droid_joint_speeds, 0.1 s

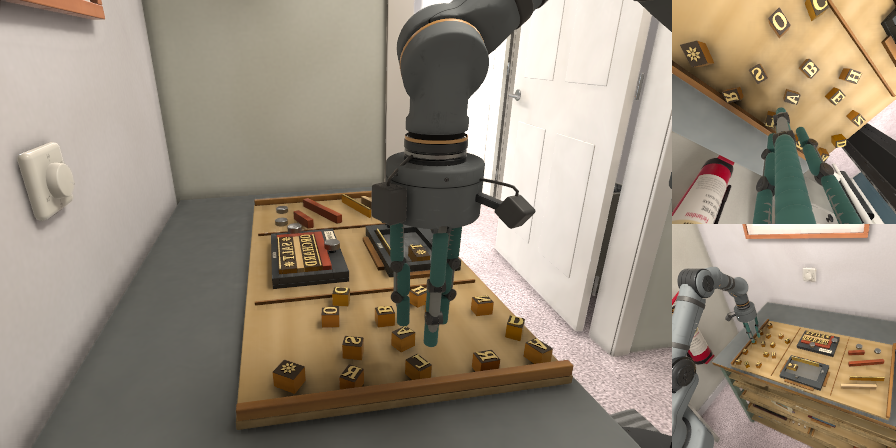R joints -36 14 48 82 -16 59 -2, 594 255 880, 0 0 -100, 14 -99 0, 40. Torso joints 755. Base. Camera 651 702 1182, 10 -92 -37, -100 -9 -3

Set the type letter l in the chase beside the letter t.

[-0.01, 0.02, -0.04, 0.06, 0.01, -0.03, 0.00, 0.69, 0.000, -0.010, 0.039, 0.00]
